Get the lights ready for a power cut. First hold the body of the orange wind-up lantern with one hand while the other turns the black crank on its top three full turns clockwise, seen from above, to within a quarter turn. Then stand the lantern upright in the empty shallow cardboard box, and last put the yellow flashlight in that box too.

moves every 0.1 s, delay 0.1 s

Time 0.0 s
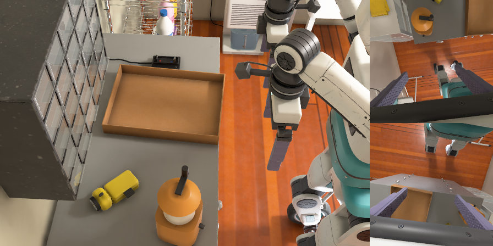C553 R556712461500600500495500400128e591658527 L548691385500600500505500600128e603649341

hold
R499501499499501500500
R499502498498502499500
R498506495495504498500
R496509492492506497500
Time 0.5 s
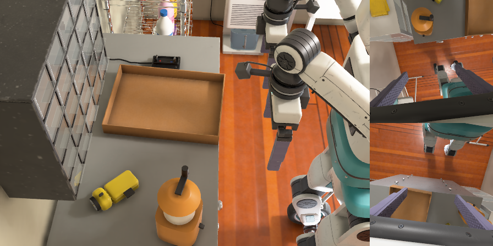C553 R556713460501600496492496400128e590659528 L548691385500600500505500600128e603649341

R494512490490509496500
R493513487488511495500
R492514485487511494500
R491515484486511494500
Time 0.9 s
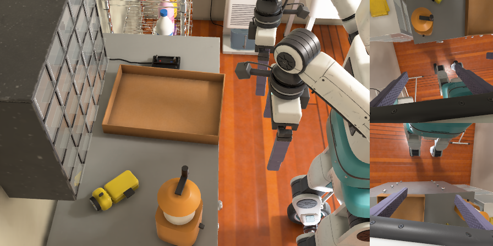C553 R553719455507597479477481405128e587665532 L548691386500600500505500600128e603649341

R491516483486512494500
R491515482487512494500e495514510
R490514481487511494500e495513508
R490514480487511494500
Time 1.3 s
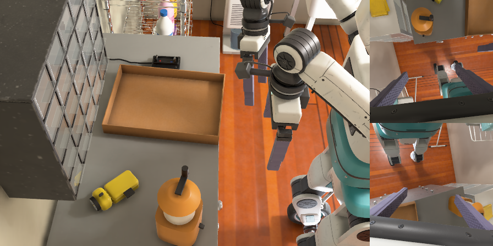C553 R549725447511590458458466416128e584671536 L548691386500600500505500600128e603649341

R490515480487512494500
R489514480486512494500
R488513480486512494500
R488512480487512494500
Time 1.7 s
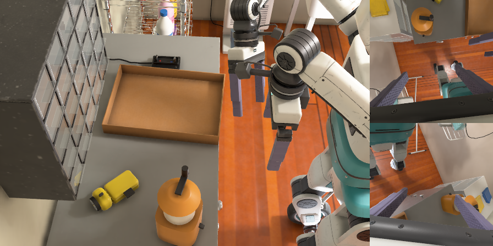C553 R544731438510579439440456433128e581680540 L548691386500600500505500600128e603649341

R488512480487512494500
R488512480487512494500
R488512480487512494500
R487511481487512494500e495516502
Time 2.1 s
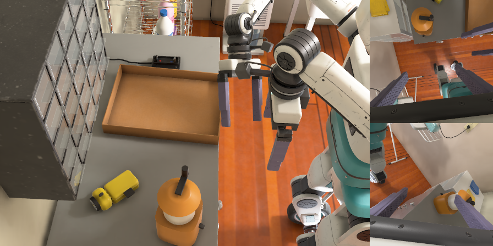C553 R539737429504565424425452455128e578688542 L548691386500600500505500600128e603649341

R487511482487512495500 L499501502500501501500
R487511483488512495500 L497502505501502502460e496503498
R487511484488512494500 L492504512502504504460e490507496
R486511484487513494500 L485507520504506507460e487509496
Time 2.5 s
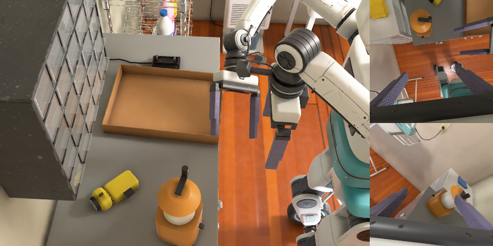C553 R533742421495550413415453478128e576696542 L546692388497600501508499600128e601651341

R486510485487513495500 L479510528505509510500e487508497
R487509487488513495500 L476512533506511512500e484510496
R488510488488513495500 L475512537507512513460e485510497
R487511489488513495500 L474513538507512514460
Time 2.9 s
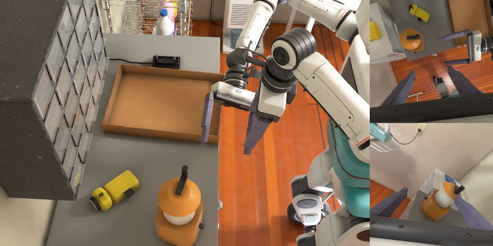C553 R528746415480534408409459504128e574706542 L536697402481598511524494597067e595655340

R488510490488513495500 L474512538507512514475
R489509491488513495500 L474512538507512514500
R489509491488514495500 L474512538508513514500e490507501
R489509492489514495500 L474512538508513514500
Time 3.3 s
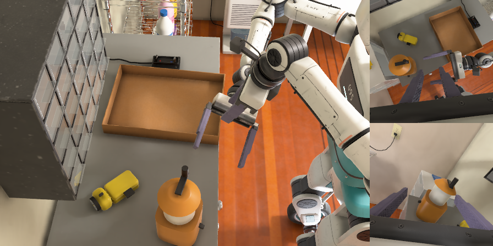C553 R522750410464519409410469530128e572719540 L525702418465590525543491590042e590658341

R491508493489514495500 L475511538507512514500
R492506493488514495500 L475511539507512514500
R492505493488513495500 L475511539507512514500
R492504492488513495500 L476511538507513514500e485511506
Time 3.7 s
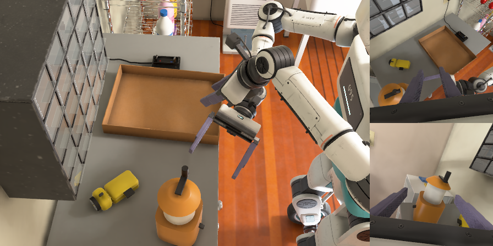C553 R519753407447508416416484552128e572733535 L513707435454579541560494580042e583662343

R493503493489512495500 L478510536507512513500e486510507
R494502494491511495500 L480509531506510512500
R495500495493508497500 L485506524505508509500
R498500496495505498500 L490504515503505506500
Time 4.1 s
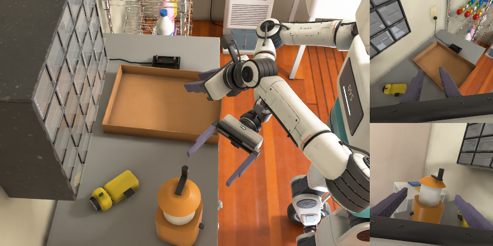C553 R516754404434501425425497566128e572743529 L505711449449567554572499569042e576666346

R499500498497503499500 L494502507502502504500
L498501503
hold
hold
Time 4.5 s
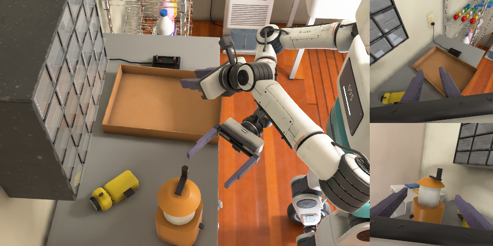C553 R516754404432500427427500568128e573745527 L504712451448564557574500568042e575667347

R497501496
R492503491
R484505482
R477507475
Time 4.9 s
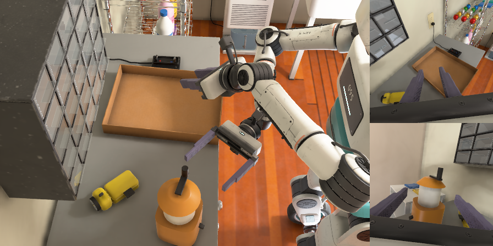C553 R512756399432500427427500568128e571746522 L504712451448564556574500568042e575667347

R473505470
R470503468
R471502469
R473501471
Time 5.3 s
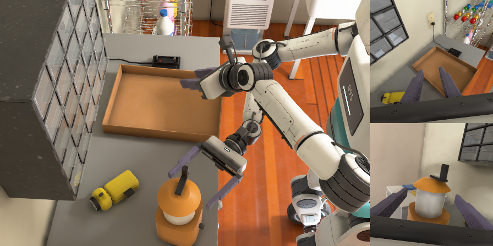C553 R500757386432500426426500568128e567747507 L504712450448564556574500568042e575667347

R476500475
R481500480500500500460
R487500487500500500460
R493500493500500499460
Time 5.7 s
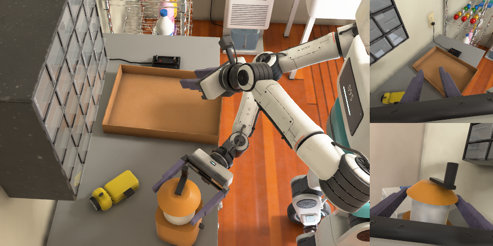C553 R492757377433499426426500567128e567748495 L504712450448564556574500568042e575667347

R497500497
R499500499501500500460
R499500500501500500460
R500499500500500501490
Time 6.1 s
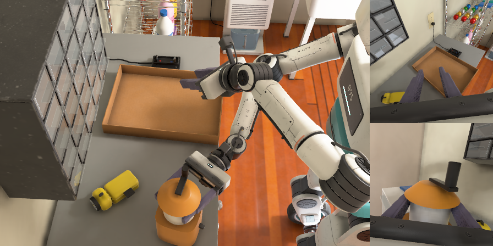C553 R491757376433500426426500567089e566747494 L504712450448564556574500568042e575667347

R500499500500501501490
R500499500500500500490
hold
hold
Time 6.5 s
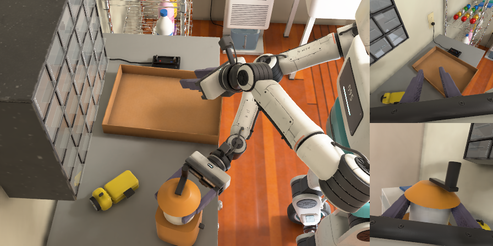C553 R491757376433500426426500567089e567747494 L504712450448564556574500568042e575667347

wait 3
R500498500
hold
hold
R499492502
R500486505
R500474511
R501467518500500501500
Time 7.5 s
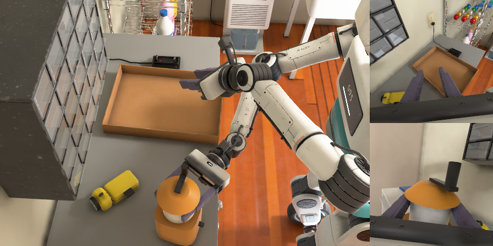C553 R490754377432500426426501568090e564743497 L503712450448564557574500568042e575667347

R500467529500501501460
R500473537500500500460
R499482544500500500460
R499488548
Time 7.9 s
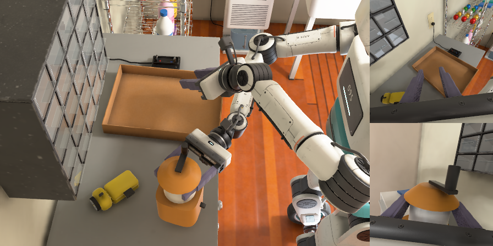C553 R490742391432500426426501568090e563734513 L503712450448564557574500568042e575667347

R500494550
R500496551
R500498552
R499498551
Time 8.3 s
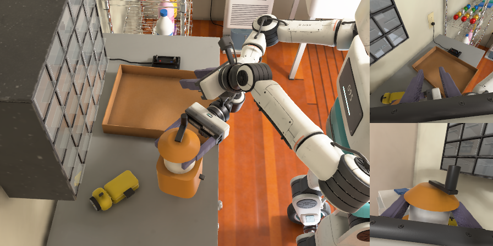C553 R490741413432500427427500568090e570733532 L503712450448564557574500568042e575667347

R499497548500500501460
R500497541500499501490
R500498530500500500490
R500498518500500500490
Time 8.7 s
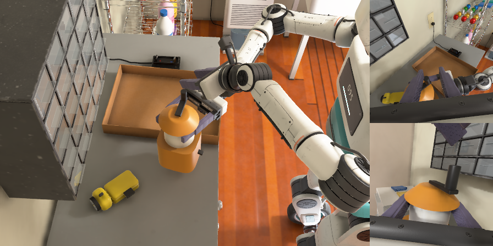C553 R490741432432500426426500568089e579735544 L503712451448564557574500568042e575667347

R500497508
hold
hold
hold
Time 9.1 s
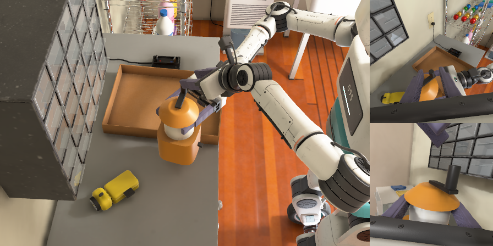C553 R489741435432500426426500568089e580735545 L503712450448564556574500568042e575667347

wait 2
L499503502
L497507504
L493515508
L489520512
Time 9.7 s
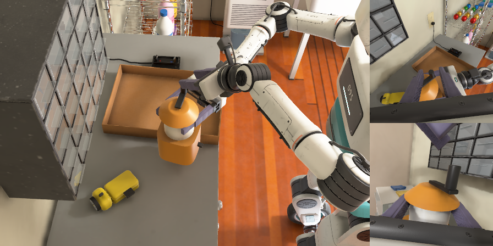C553 R489741435432500426426500568089e580735545 L502714452448564556574500568042e573668349

L488523513
L489522513500500500474
L493517509
L496509505e497501507
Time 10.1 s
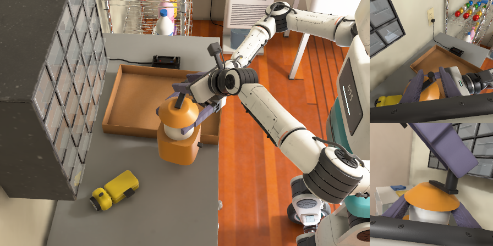C553 R489741435432500426426500568089e580735545 L497724457449565556574500568041e569672355

L499504503e500498504
R501498499500500500500
hold
hold
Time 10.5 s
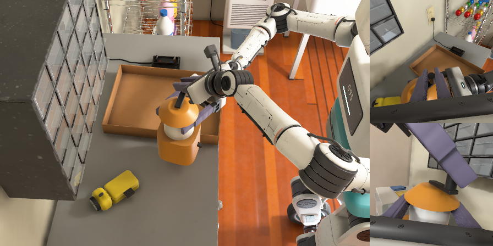C553 R489741436432500427427500568089e580737545 L496726458448565556574500568017e568671356

hold
hold
L509500496
L517500491
L524499481
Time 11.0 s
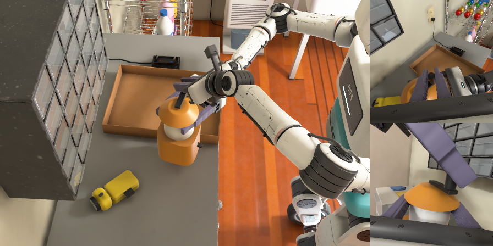C553 R490741435432499426426500568089e580737545 L498726457448564556574500568017e570670353

L526499471
L518500463
L508500461500501500500e516507465
L496500463
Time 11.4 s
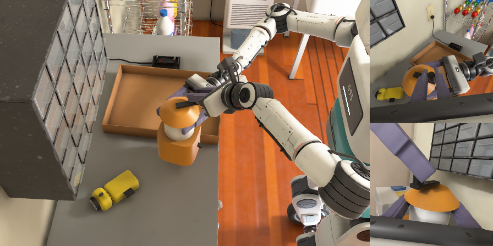C553 R490741435433499426426499567089e580736545 L506726444448564557574500568017e578670339

L485500468
R498499503 L474500476
L466500487
L462499500
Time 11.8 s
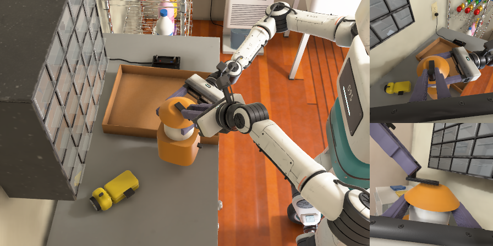C553 R489741435432500427427500568089e580736545 L499726432449564557574499567018e577678333

L461499512
L466499524
L473499532e475514533
L484498538e480511533
